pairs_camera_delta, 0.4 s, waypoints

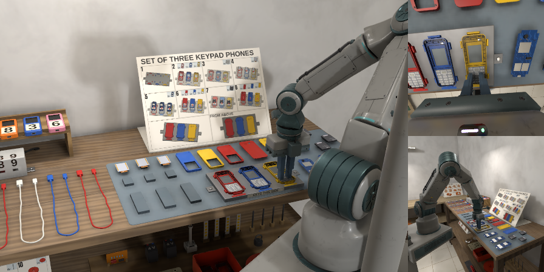R 224 105 1340, -2 89 45, 93 -15 33, 13. Base. Camera 716, 2 -90 -44

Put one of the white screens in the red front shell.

position x=+1 y=-4 z=+0 rotation rx=+0.1 ry=+0.0 rz=-0.1 grip=+28 | base forward=+0 left=+0 turn_left=+0.0
